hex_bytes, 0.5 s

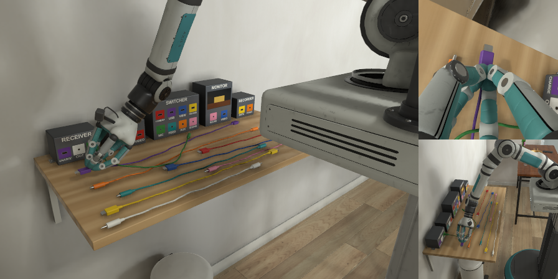R -292 363 727, -61 72 -31, -22 22 95, 1, tips 0 -10 146, 6 -3 149, 8 8 148, -1 4 149, -11 -5 147. Base. Camera 1336, 0 38 93, 100 -1 0

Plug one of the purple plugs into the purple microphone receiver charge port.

8BA870810511770B57CC880082F7D57C081B7B27DA7C97B382A7C07A583881B7B3800800800
